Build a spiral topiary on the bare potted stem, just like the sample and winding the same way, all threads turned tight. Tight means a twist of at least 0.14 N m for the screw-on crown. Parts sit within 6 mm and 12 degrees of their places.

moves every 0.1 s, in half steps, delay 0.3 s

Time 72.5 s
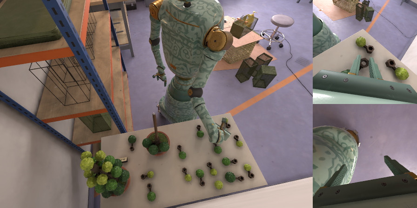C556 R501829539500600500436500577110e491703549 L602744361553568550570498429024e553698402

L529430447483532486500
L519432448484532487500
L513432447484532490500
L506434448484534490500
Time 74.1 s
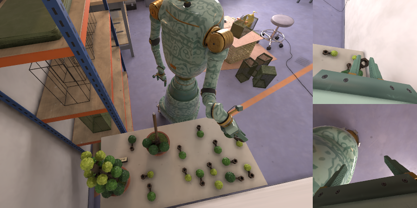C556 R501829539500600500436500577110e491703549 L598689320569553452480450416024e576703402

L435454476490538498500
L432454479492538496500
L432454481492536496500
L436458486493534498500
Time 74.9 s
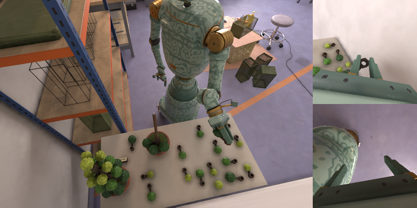C556 R501829539500600500436500577110e491703548 L571669311536542417439443445024e581700396

hold
hold
hold
L501500502
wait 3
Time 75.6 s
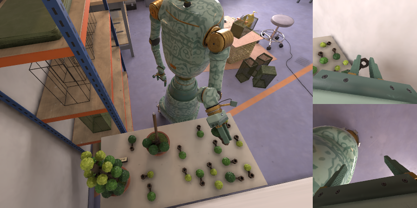C556 R501829539500600500436500577110e491703548 L570669311534542416439442446024e581700396

L469482497497516497500
L438464495495532497500
L425456498495538497500
L423458502495538497500
L423460505493538495500
L424462509493538495500
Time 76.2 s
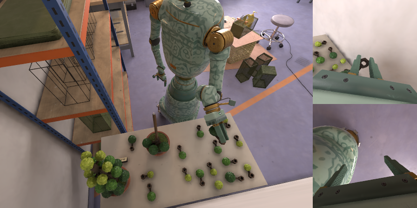C556 R501829539500600500436500577110e491703548 L562665310522539411430442457024e581699393

L424462512495538494500
L425464516495538494500
L427466519495538494500
L428468524496538493500
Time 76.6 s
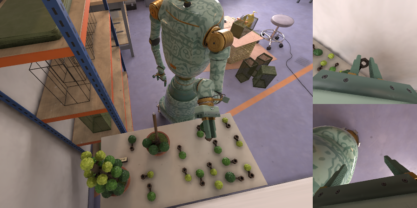C556 R501829539500600500436500577110e491703548 L545656312498535406419444481024e579696388

L430468525498538491500
L432470528498536488500
L435472531498536488500
L437474534498536488500
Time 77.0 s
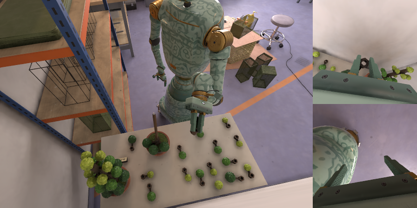C556 R501829539500600500436500577110e491703548 L529649317474532409414449506024e577692383

L442476536500536487500
L447478537500534484500
L452480536500534482500e468474477
L456482535502534480500e466472479
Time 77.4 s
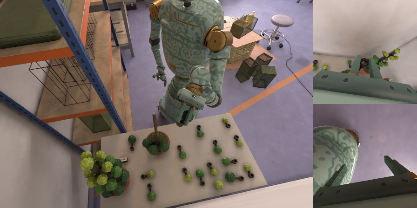C556 R501829539500600500436500577110e491703548 L515643324454534418415457530024e572688378

L461486535503532479500e469468476
L467488533502530477500e475464474
L473488528502528475500
L479488525501526473500e505446456
